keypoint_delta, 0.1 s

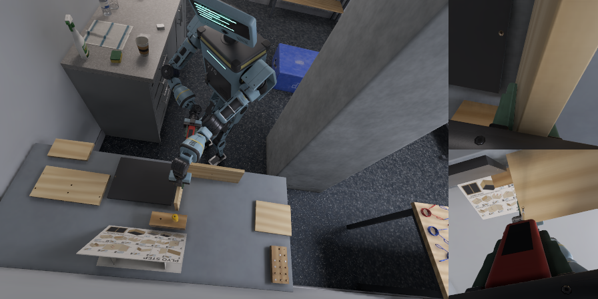R -37 1165 719, -10 0 -100, 100 -1 -10, 42. L -68 1184 399, -1 99 -17, 100 0 -9, 18. Base. Camera 2058, 13 87 48, 99 -15 0

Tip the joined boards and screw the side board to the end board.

R499499490509500500489500502 L500499501483500500518500497 B500500500
